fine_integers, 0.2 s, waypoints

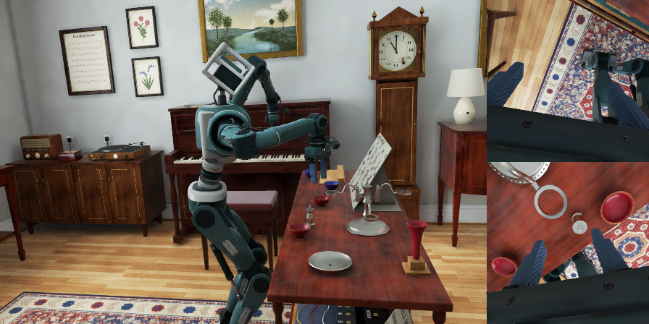R 369 -408 198, 1 0 -100, -68 -74 0, 60. L 299 379 244, 0 -1 -100, -6 -100 1, 110. Base. Camera 46 -1880 592, 3 98 -21, 100 -5 -6
36945,-40827,19764,-29274,11384,-127,6001,29861,37943,24400,31292,-911,-61,11000,0,0,0

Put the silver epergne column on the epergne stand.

33132,-39653,12914,-28105,13932,47,6001,29833,38020,24401,31297,-911,-57,11000,-21,-14,12
